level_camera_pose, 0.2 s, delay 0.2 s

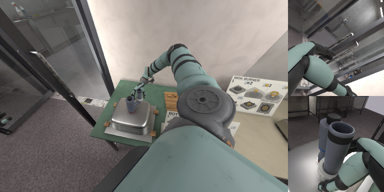R -29 554 456, 13 84 -53, -97 0 -24, 61, tips 12 3 104, 18 76 105, 4 76 105. L -450 281 148, 32 -10 94, 90 -27 -33, 81, tips 13 10 103, 18 -89 104, 3 -89 105. Base. Head -46 49. Camera 784, 1 76 65, 100 -1 0
R493639364513584447403500476061t500500500i500500500m500500500 L388570287532490594590473467081t500500500i500500500m500500500 B500500500 E500500

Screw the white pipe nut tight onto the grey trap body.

R493639364515584448404500473061
